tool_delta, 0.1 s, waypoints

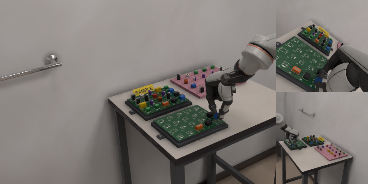R 230 594 1007, -3 100 2, -48 -4 88, 1, tips 22 50 176, 23 81 178, 9 64 90, -15 61 80, -31 59 73. Base. Camera 654, -4 44 90, 100 8 0

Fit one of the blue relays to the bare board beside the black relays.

R500500504500500500499t502517495i503483494m500499500r500500500l501500501 B500500500
